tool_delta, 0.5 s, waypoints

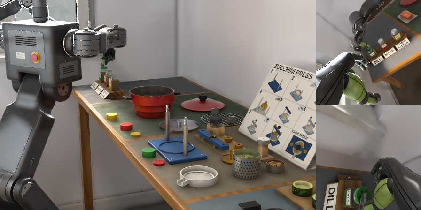R -288 501 2605, 0 100 -1, 13 1 99, 32, tips 17 14 108, 16 78 107, 7 44 74, -10 40 66, -22 39 59. L -529 337 2459, 0 100 0, -93 0 -37, 69, tips 15 -5 125, 24 -89 126, 6 -89 125, -10 -40 66, -22 -39 60. Base. Camera 611, 0 27 96, 100 1 0

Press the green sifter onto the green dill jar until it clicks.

R500500504499500500501t500499499i500500500m500500500r500500500l500500499 L501500500500500500501t500500500i500500500m500500500r500500500l500500500 B500500500
